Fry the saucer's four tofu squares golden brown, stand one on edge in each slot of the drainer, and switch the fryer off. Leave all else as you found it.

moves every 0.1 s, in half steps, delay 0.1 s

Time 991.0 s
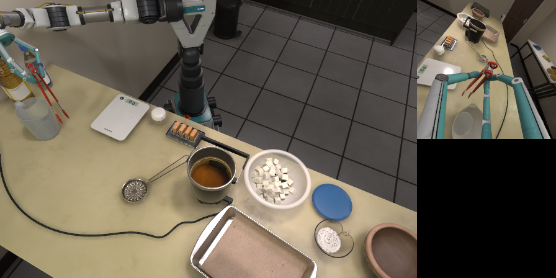C555 R362685432563556446435500424010t500475698i504502699m496503700e347697538

R502512504500498500500
R499526504501496501500t500511498
R497540503503496503500
R494558503503494503500
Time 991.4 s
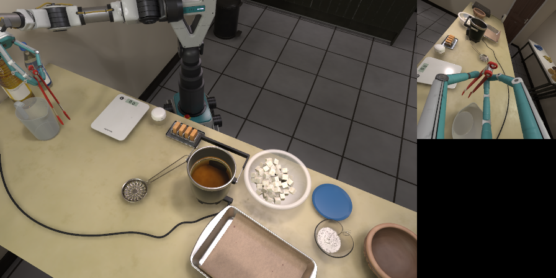C555 R362689432563557447436500423011t500474699i504502699m496503700e346698539

R496570502503492503500t500512497
R497574500503492506500
R501568499505492507500
R511554494508494510500
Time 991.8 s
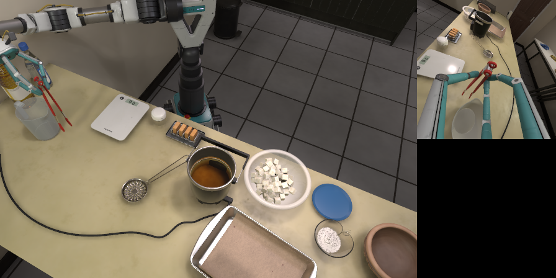C555 R361702432564560451439500420011t500474699i504502699m496502700e346701541

R525542485511494512500
R543528474514496518500
R556518465517498523500
R569512457520500529500
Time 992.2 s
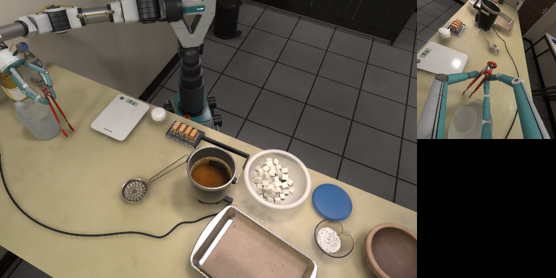C555 R366710428559569458442500419010t500474699i504502699m496502700e347698537

R577512451523500534500
R582520445524500536500
R582526442526500537500e548434417
R579532442526502537500
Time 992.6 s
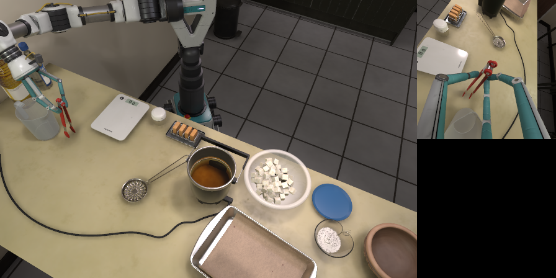C555 R379713419544584469442500418010t500474699i505502699m498502700e353688524

R574536445526502537500
R574540448526502537500m515491492
R573544450526500537500
R573548450524500536500
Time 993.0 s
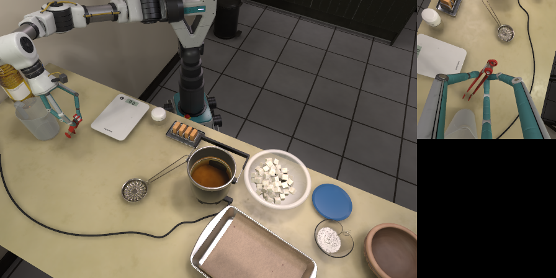C555 R391720410525595483442501419010t500474699i505501699m498502700e365677508

R571554451523500534500
R570562456520500529500
R569570457517500526500
R563582460512500519500
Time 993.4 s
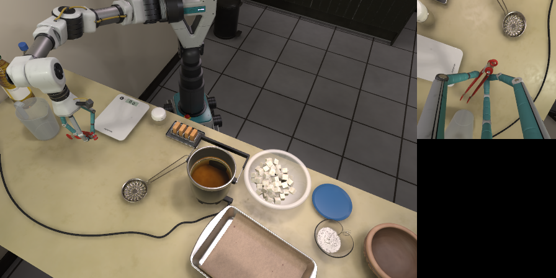C555 R401731403507600496442501419010t500474699i505502699m497503700e382674493

R558590463508500515500
R548594471
R540592477502500504500
R530584484
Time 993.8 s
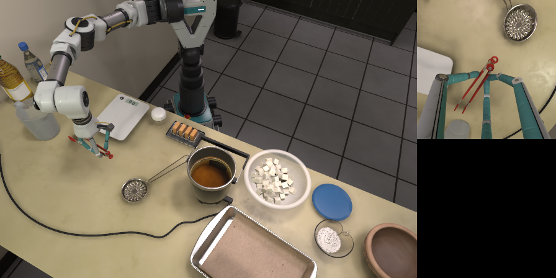C555 R410747397500600500442500419010t500474699i505502699m497503700e391679485

R524574489e520532481
R517558494e514526488
R510540498
R507526501
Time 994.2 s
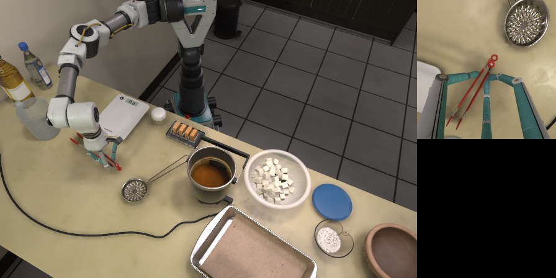C555 R413759395500600500442500419011t500474699i505502699m497503700e393683483

R504514501
R503506503
hold
hold
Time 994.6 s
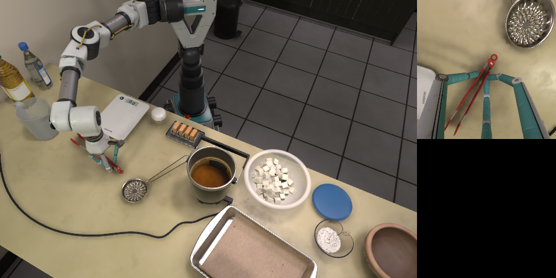C555 R413761394500600500442500419010t500474699i505502699m497502700e393684482

hold
Rt500509498i488494495m512493494
Rt500503499i496498498m504497498
Rt500499500i501500500m499500500
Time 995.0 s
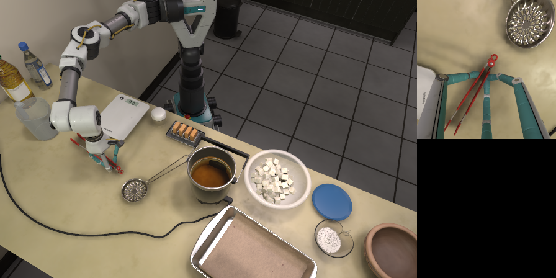C555 R413761394500600500442500419012t500473699i505503699m496503700e394684482

Rt500499500i501500500m499500500
Rt500501500i502500500m499499500
Rt500501500i502500500m499500500
Rt500497500i507502500m494502500
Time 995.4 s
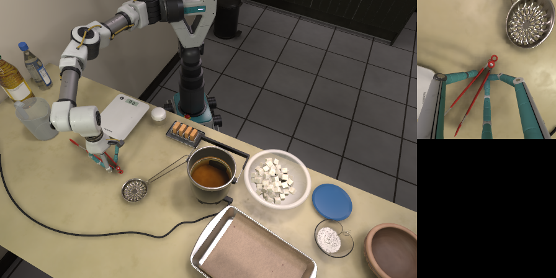C555 R413761394500600500442500419018t500469699i507505699m495505700e394685482

Rt500490500i518509500m482508499
Rt500482499i524513499m471514498
Rt500483500i521513500m476513499
Rt500486500i515509500m484509500
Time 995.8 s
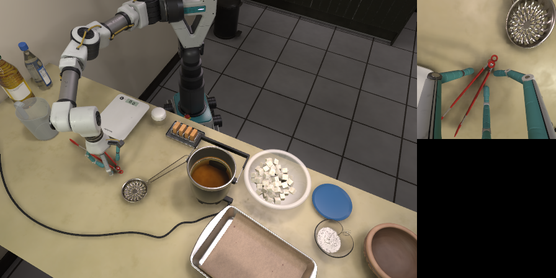C555 R413761394500600500442500419068t500452699i531517699m468518699e393685483

Rt500494501
Rt500499500
Rt500503500
Rt500505500
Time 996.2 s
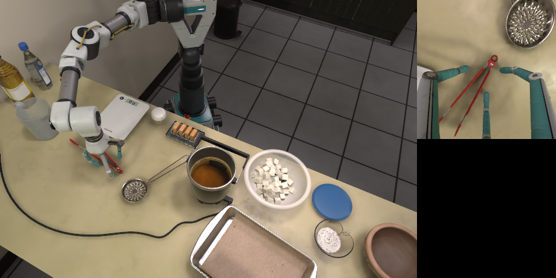C555 R413761394500600500442500419081t500447699i538522699m462522699e393685483

Rt500505500
Rt500504500
R502492504t500504500
R502486504t500504500
